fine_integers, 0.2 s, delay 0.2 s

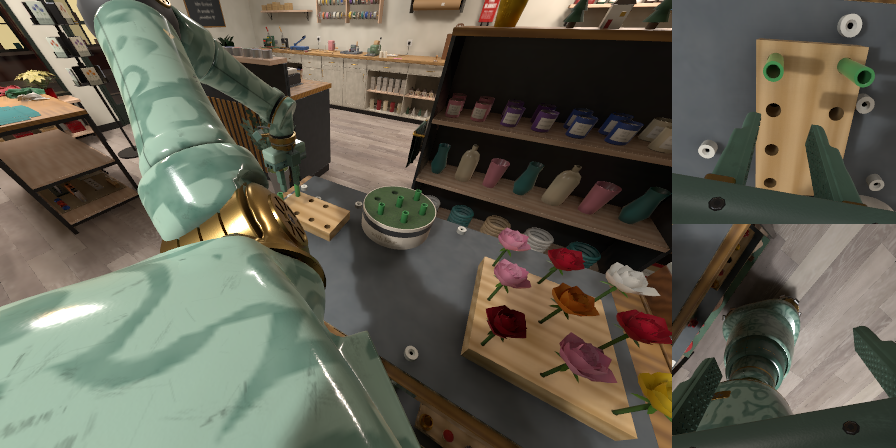R 354 -210 302, 0 0 -100, 0 -100 0, 110. L 172 672 141, 0 1 -100, 88 47 0, 39. Base. Head 70 43. Camera 102 78 511, 25 69 -68, 94 -34 0
35372,-21040,30214,-31399,42,35,11000,17210,67224,14068,-16123,-26941,-74,3889,0,0,0,12188,7420

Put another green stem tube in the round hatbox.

35397,-21044,30206,-31407,41,23,11000,13907,69566,13880,-16079,-26899,-114,3889,1,1,1,12173,7421
